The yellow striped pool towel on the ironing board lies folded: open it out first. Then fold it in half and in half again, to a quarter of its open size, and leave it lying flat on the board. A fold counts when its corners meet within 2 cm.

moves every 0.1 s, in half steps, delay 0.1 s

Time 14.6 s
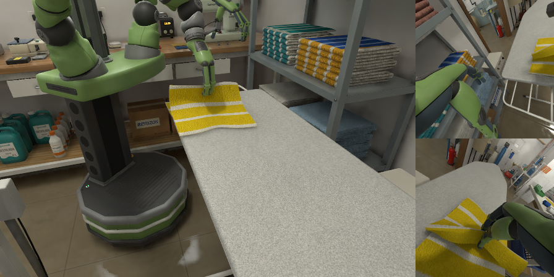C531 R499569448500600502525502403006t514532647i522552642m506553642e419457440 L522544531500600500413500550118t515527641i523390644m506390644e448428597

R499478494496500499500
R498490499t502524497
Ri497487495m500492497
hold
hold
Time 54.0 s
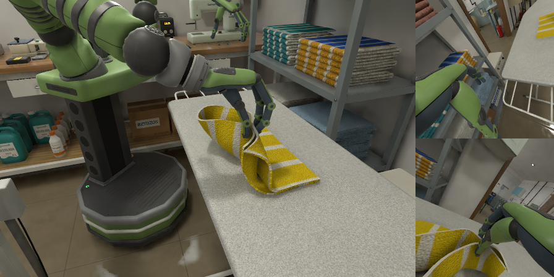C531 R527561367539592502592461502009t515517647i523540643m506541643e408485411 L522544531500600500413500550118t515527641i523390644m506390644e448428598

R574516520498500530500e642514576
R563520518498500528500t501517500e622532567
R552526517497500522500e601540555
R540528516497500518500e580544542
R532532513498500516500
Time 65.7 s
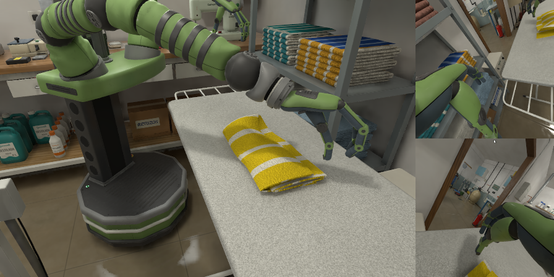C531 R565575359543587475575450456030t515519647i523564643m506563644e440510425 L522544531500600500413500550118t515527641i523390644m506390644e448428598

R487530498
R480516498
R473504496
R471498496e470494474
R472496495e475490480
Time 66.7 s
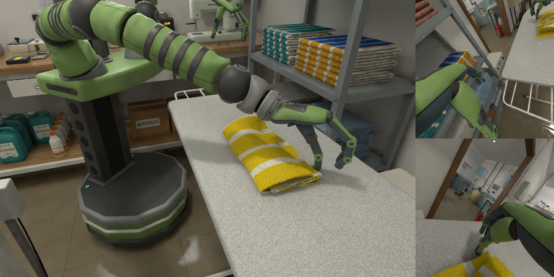C531 R561577358543587475575450456030t515519647i523564643m506563644e434511419 L522544531500600500413500550118t515527641i523390644m506390644e448428598

R514434508
R508432506
R507438505
R502454504
hold
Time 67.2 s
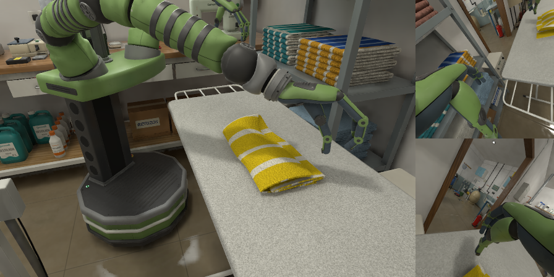C531 R563566359543587475575450456030t515519647i523564643m506563644e439502426 L522544531500600500413500550118t515527641i523390644m506390644e448428598

hold
hold
R497498500
hold
hold
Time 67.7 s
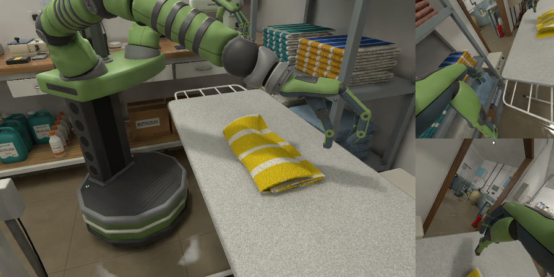C531 R563565359543587475575450456030t515519647i523564643m506563644e440501427 L522544531500600500413500550118t515527641i523390644m506390644e448428598

hold
R495502504493496507500t500497500i500503501m500503500
R494504505486492517500t500491499i500508500m500509500
R491504506477488525500t500490499i500509500m500509500
R491502506471486534500i500506500
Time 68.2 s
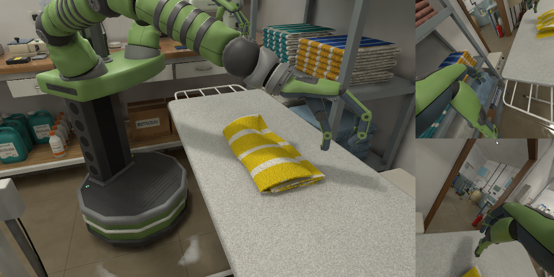C531 R562567359538588471579453461044t515512646i523571644m506571644e444500432 L522544531500600500413500550118t515527641i523390644m506390644e448428598

R487500505465484539500
R487504505460480545500t500499500
R485504504458480549500
R484510506457478550500
R485510507456478552500e534530546
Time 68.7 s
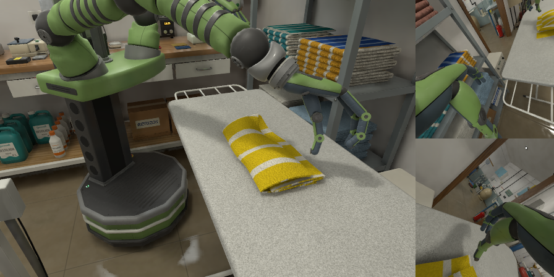C531 R559568358518586453594471483049t515509646i523573644m506573644e454502446 L522544531500600500413500550118t515527641i523390644m506390644e448428598

R484512506456478552500e530532541
R482514504456478552500
R484516506456478552500
R485520507458478549500
R487528505464482541500
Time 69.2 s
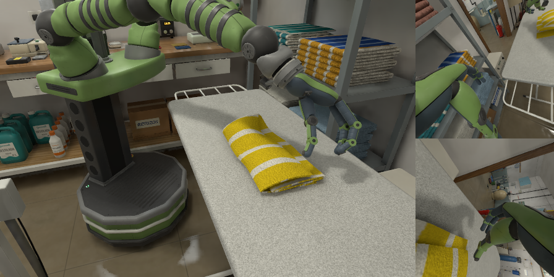C531 R556570358499571430600503502049t515509646i523573644m506573644e460508454 L522544531500600500413500550118t515527641i523390644m506390644e448428598

R488536504474486530500
R490542503
R493542500
R494540501
R496532499499500502500
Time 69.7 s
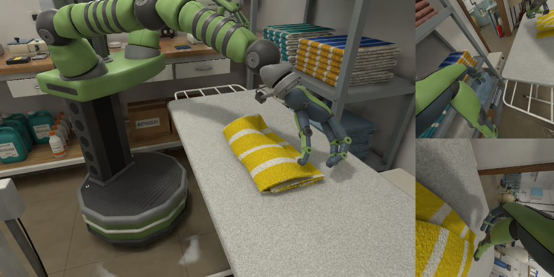C531 R554578358495562422598516507049t515509646i523573644m506573644e462514457 L522544531500600500413500550118t515527641i523390644m506390644e448428598

R497520500499502502500t500504501i500497500m500498500
R499510502498504503500t500503500m500496500
R499502502499506504500m500499500
R499500504499506504500t500499500m500499500
R499498504499506504500t500505500i500495500m500496500
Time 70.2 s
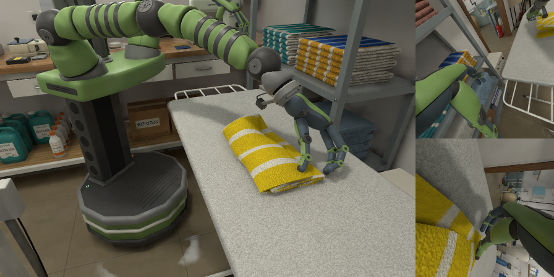C531 R554581357492562422598519504044t515511646i523570644m506571644e462518457 L522544531500600500413500550118t515527641i523390644m506390644e448428598

R500496503499506504500t500504501i500498500m500498500
R499496502499506504500t501500500
R499498502498506503500t500504500i500496500m500496500
R499498502498506503500i500495500m500495500
R498498503499506504500t500508500i500495500m500495500
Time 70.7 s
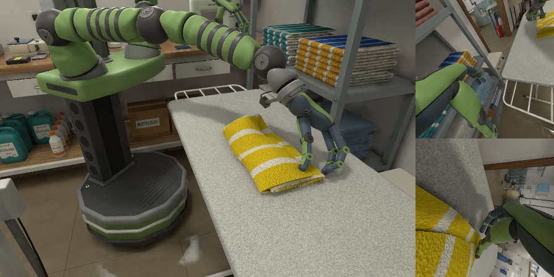C531 R554580358487561422598522500034t514516646i523564644m506565644e462523456 L522544531500600500413500550118t515527641i523390644m506390644e448428598

R499498502499506504500i500495500m500495500
R498498503499504504500t500505500i500495500m500495500
Rt501504500i500497499m500498499
R498496503499502502500t501511501i499493498m500497499
R498486503t501516500i499491497m500496498
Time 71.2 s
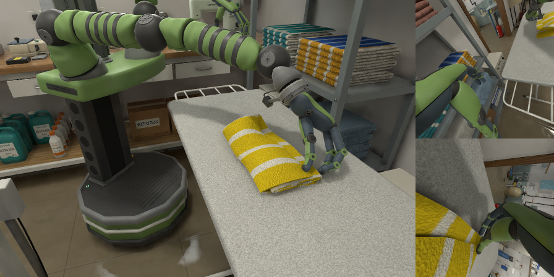C531 R554580358483560422597524498020t515523647i523559643m506559643e460527452 L522544531500600500413500550118t515527641i523390644m506390644e448428598

R498476503
R498466506t500503500i500499500m500499500
R497458510t500491500i501506502m500503501
R496452517t500486500i501509503m500505502
R493450520
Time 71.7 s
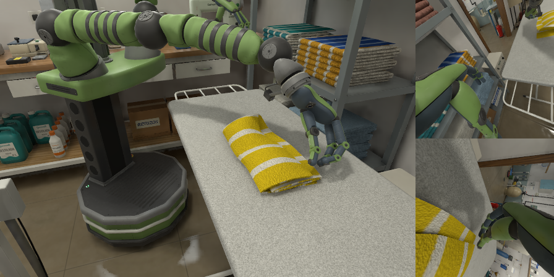C531 R555575359483560422597524497016t515527647i523557643m506559643e461523454 L522544531500600500413500550118t515527641i523390644m506390644e448428598

R492452519
R494462515i500501500
R495474511
hold
hold
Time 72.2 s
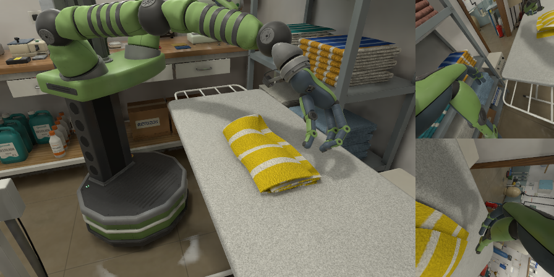C531 R554568362483560422597524497024t515522647i523560644m506561644e463516460 L522544531500600500413500550118t515527641i523390644m506390644e448428598

hold
R497496500
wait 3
R495512494501496496500t500496500i500504500m500504500
R492528487502492494500t500490500i500509500m500509500
R491540481503488490500
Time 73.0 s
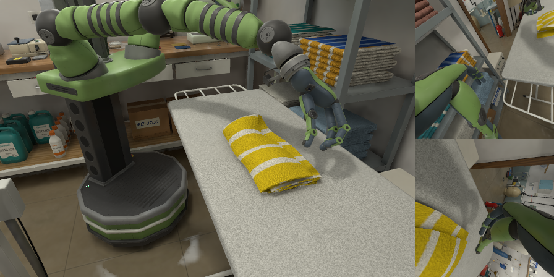C531 R554569361484560422597523498028t515520647i523563644m506563644e463516460 L522544531500600500413500550118t515527641i523390644m506390644e448428598

R492546480503488490500
R493542483501490491500
R494538488
R496532495
R497526498501498498500t500502500i500498500m500497500
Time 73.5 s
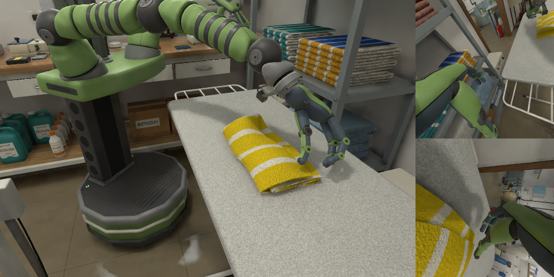C531 R554577358492562422598518504042t515512647i523569644m506570644e463516458 L522544531500600500413500550118t515527641i523390644m506390644e448428598

R497518500500500500500t500501500i500497499m500499500
R497510500500502503500t500506500i499494498m500497499
R496502502499506504500t500503500i500497500m500497500
R496500502498506506500t500504500i500496501m500495500
R496498502498508506500t500504500m500496500
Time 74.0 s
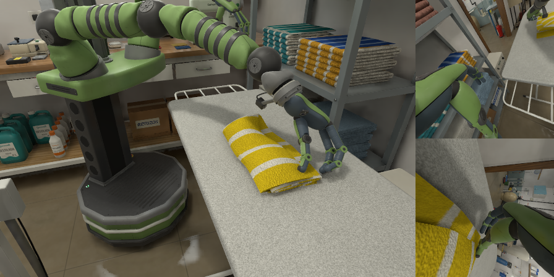C531 R553580357490561422598519503035t515516647i523564643m506566644e463519458 L522544531500600500413500550118t515527641i523390644m506390644e448428598

Ri500499499m500500499
R497496500499508504500t500501500i500497500m500498500
R497496500498506506500t500505500i500495500m500496500
R497498500498508506500i500496500
R496498502498506506500t500505500i500496500m500495500
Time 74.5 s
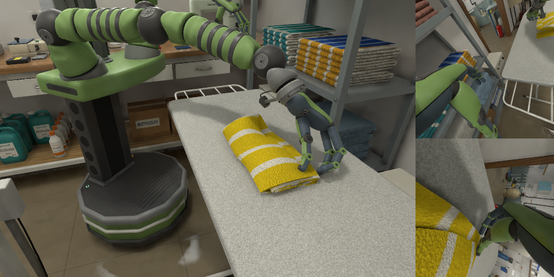C531 R553580357484560422597523499025t515520647i523560644m506561643e462525455 L522544531500600500413500550118t515527641i523390644m506390644e448428598

R496498502t500502500i500498499m499500500
R496498502499502502500t501508500i499494498m500498499
R496488502t501515500i498490496m500496498
R499478504t501515500i499490497
R499466509t500506500i500496499m500498500
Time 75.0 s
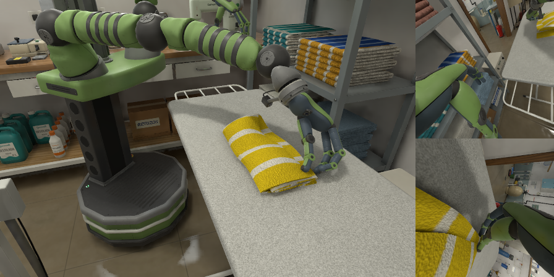C531 R553580357481559422597525496007t515532647i522552641m506556642e461526454 L522544531500600500413500550118t515527641i523390644m506390644e448428598

R497460515t500493500i501506502m500503501
R493454524t499487500i501510503m500505502
R491450530t500488500
R491452530i500505501
R491460526
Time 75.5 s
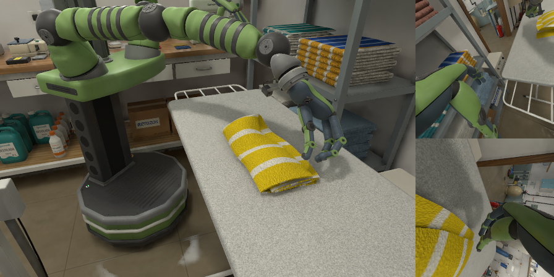C531 R552572361481559422597525496020t515524647i523559644m506559644e464517462 L522544531500600500413500550118t515527641i523390644m506390644e448428598

R493472517t500499500i500501500
hold
R497492505
hold
hold
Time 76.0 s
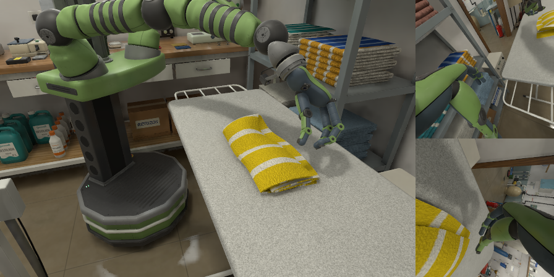C531 R552568363481559422597525496023t515522647i523560644m506559644e465514465 L522544531500600500413500550118t515527641i523390644m506390644e448428598

R488490514509504494500m500501500
R478482528520508489500
R465472546534512483500
R454468561547514479500
R446466569553516477500
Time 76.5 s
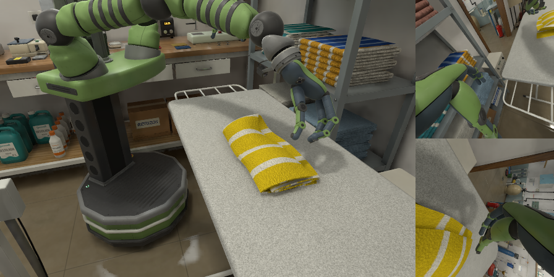C531 R548565369482571432598519494023t515522647i523560644m506560644e464502470 L522544531500600500413500550118t515527641i523390644m506390644e448428598

R444468576557516474500
R443474580560516474500
R442482582560516474500
R440494588559516476500
R438504594557516474500e433400480
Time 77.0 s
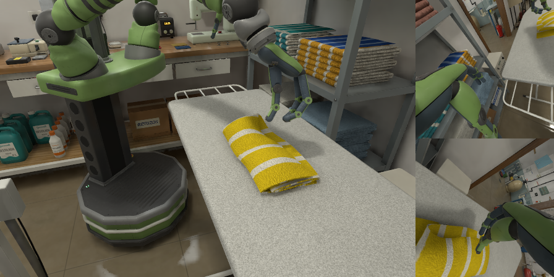C531 R537563386491594466599505488023t515522647i523560644m506560644e455479471 L522544531500600500413500550118t515527641i523390644m506390644e448428598

R438514594555516475500e431408473
R442522589551516477500e431424463
R453536570539512483500
R468548548527508490500
R481552526
